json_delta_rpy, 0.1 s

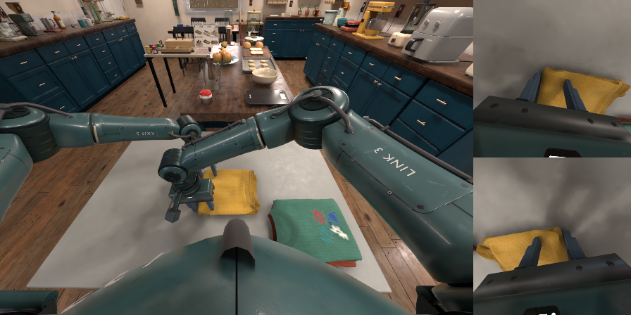R 347 107 826, 1 -15 -99, -1 99 -15, 46. L 484 110 826, 0 -14 -99, -1 -99 14, 46. Base. Head 0 46. Camera 110 0 1300, 69 0 -72, 0 -100 0

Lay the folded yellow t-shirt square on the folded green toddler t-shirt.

{"right": {"position": {"x": -0.4, "y": -0.4, "z": -3.3}}, "left": {"position": {"x": 0.1, "y": -0.4, "z": -3.3}}}
